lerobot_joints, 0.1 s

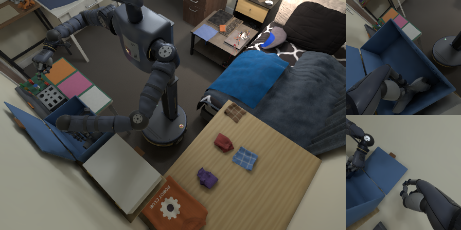R joints 3 65 4 125 65 -35 7, 528 -278 514, 55 29 -79, 70 37 62, 0, tips 32 78 95, 29 109 121, 5 40 64, -10 37 59, -22 37 54. L joints 76 22 -73 71 82 -87 -43, 590 111 379, 0 42 -91, -1 91 42, 0, tips 15 -40 125, 22 -52 126, 5 -50 125, -13 -47 121, -28 -49 109. Torso joints 940. Base. Camera 501 691 1310, -30 -32 -90, -68 73 -3
{"right_j1.pos": 2.8, "right_j2.pos": 65.3, "right_j3.pos": 4.0, "right_j4.pos": 125.4, "right_j5.pos": 65.5, "right_j6.pos": -34.7, "right_j7.pos": 7.2, "right_grip.pos": 0, "right_thumb_x.pos": 32.4, "right_thumb_y.pos": 77.6, "right_thumb_z.pos": 94.8, "right_index_x.pos": 29.2, "right_index_y.pos": 109.5, "right_index_z.pos": 121.4, "right_middle_x.pos": 5.3, "right_middle_y.pos": 39.9, "right_middle_z.pos": 63.9, "right_ring_x.pos": -9.6, "right_ring_y.pos": 37.3, "right_ring_z.pos": 58.8, "right_little_x.pos": -21.9, "right_little_y.pos": 37.3, "right_little_z.pos": 54.2, "left_j1.pos": 75.8, "left_j2.pos": 22.3, "left_j3.pos": -72.7, "left_j4.pos": 71.0, "left_j5.pos": 81.9, "left_j6.pos": -87.4, "left_j7.pos": -43.2, "left_grip.pos": 0, "left_thumb_x.pos": 15.3, "left_thumb_y.pos": -40.0, "left_thumb_z.pos": 124.8, "left_index_x.pos": 22.4, "left_index_y.pos": -51.7, "left_index_z.pos": 126.1, "left_middle_x.pos": 5.0, "left_middle_y.pos": -50.2, "left_middle_z.pos": 125.4, "left_ring_x.pos": -12.7, "left_ring_y.pos": -47.5, "left_ring_z.pos": 121.2, "left_little_x.pos": -28.0, "left_little_y.pos": -49.0, "left_little_z.pos": 109.5, "t1.pos": 940.1, "forward.pos": 0.0, "left.pos": 0.0, "turn_left.pos": 0.0}

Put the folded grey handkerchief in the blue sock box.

{"right_j1.pos": 2.8, "right_j2.pos": 65.3, "right_j3.pos": 4.0, "right_j4.pos": 125.4, "right_j5.pos": 65.5, "right_j6.pos": -34.7, "right_j7.pos": 7.2, "right_grip.pos": 0, "right_thumb_x.pos": 32.3, "right_thumb_y.pos": 77.6, "right_thumb_z.pos": 94.7, "right_index_x.pos": 29.2, "right_index_y.pos": 109.5, "right_index_z.pos": 121.4, "right_middle_x.pos": 5.3, "right_middle_y.pos": 39.9, "right_middle_z.pos": 63.8, "right_ring_x.pos": -9.6, "right_ring_y.pos": 37.3, "right_ring_z.pos": 58.7, "right_little_x.pos": -21.8, "right_little_y.pos": 37.4, "right_little_z.pos": 54.1, "left_j1.pos": 75.9, "left_j2.pos": 20.2, "left_j3.pos": -73.6, "left_j4.pos": 69.9, "left_j5.pos": 80.6, "left_j6.pos": -87.5, "left_j7.pos": -42.1, "left_grip.pos": 0, "left_thumb_x.pos": 19.9, "left_thumb_y.pos": -75.9, "left_thumb_z.pos": 105.9, "left_index_x.pos": 18.3, "left_index_y.pos": -30.5, "left_index_z.pos": 115.7, "left_middle_x.pos": 4.4, "left_middle_y.pos": -41.1, "left_middle_z.pos": 119.9, "left_ring_x.pos": -12.7, "left_ring_y.pos": -47.3, "left_ring_z.pos": 121.2, "left_little_x.pos": -27.5, "left_little_y.pos": -49.4, "left_little_z.pos": 109.5, "t1.pos": 940.2, "forward.pos": 0.2, "left.pos": 0.0, "turn_left.pos": 0.0}
